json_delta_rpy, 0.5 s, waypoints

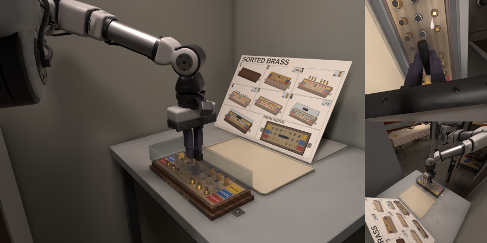R 601 -68 87, 0 0 -100, -91 42 0, 13. Base. Camera 73 -390 374, 79 52 -32, 53 -84 -6

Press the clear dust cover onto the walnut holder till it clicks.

{"arm": {"position": {"x": 0.1, "y": 0.1, "z": -11.0}, "grip": 0.00}, "base": {"forward": -0.1, "left": 0.1, "turn_left": 0.0}}
